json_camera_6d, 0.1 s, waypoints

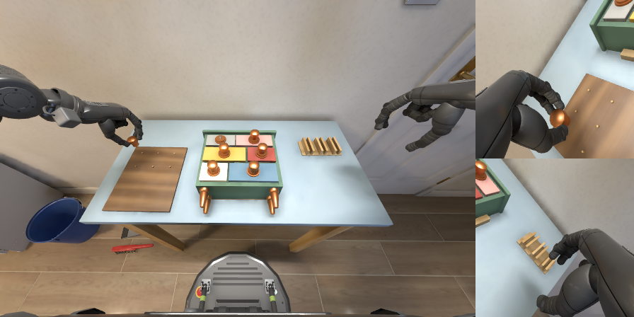R 344 -53 342, 0 61 80, -33 -75 57, 55, tips 15 12 125, 24 81 125, 6 82 125, -10 40 66, -22 39 59. L -313 -58 467, 0 60 80, -50 69 -52, 20, tips 15 -28 124, 24 -63 125, 7 -64 125, -10 -41 57, -22 -41 52. Base. Head 0 46. Camera 470, 0 -60 -80
{"right": {"position": [0.344, -0.053, 0.342], "rotation": [-0.944, 0.265, -0.198, -0.330, -0.750, 0.573], "gripper": 0.055, "thumb": [0.015, 0.012, 0.125], "index": [0.024, 0.081, 0.125], "middle": [0.006, 0.082, 0.125], "ring": [-0.010, 0.040, 0.066], "little": [-0.022, 0.039, 0.059]}, "left": {"position": [-0.313, -0.058, 0.467], "rotation": [0.863, 0.403, -0.304, -0.505, 0.689, -0.520], "gripper": 0.020, "thumb": [0.015, -0.028, 0.124], "index": [0.024, -0.063, 0.125], "middle": [0.007, -0.064, 0.125], "ring": [-0.010, -0.041, 0.057], "little": [-0.022, -0.041, 0.052]}, "base": [0.000, 0.000, 0.000], "head": [0.001, 0.800]}

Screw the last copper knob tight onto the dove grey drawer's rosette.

{"right": {"position": [0.344, -0.053, 0.342], "rotation": [-0.946, 0.261, -0.194, -0.325, -0.755, 0.570], "gripper": 0.055, "thumb": [0.015, 0.011, 0.125], "index": [0.024, 0.081, 0.125], "middle": [0.006, 0.082, 0.125], "ring": [-0.010, 0.040, 0.066], "little": [-0.021, 0.039, 0.059]}, "left": {"position": [-0.248, -0.085, 0.443], "rotation": [0.997, 0.066, -0.048, -0.082, 0.793, -0.604], "gripper": 0.006, "thumb": [0.016, -0.041, 0.121], "index": [0.023, -0.056, 0.123], "middle": [0.006, -0.059, 0.123], "ring": [-0.010, -0.042, 0.057], "little": [-0.022, -0.042, 0.050]}, "base": [0.000, 0.000, 0.000], "head": [0.006, 0.799]}
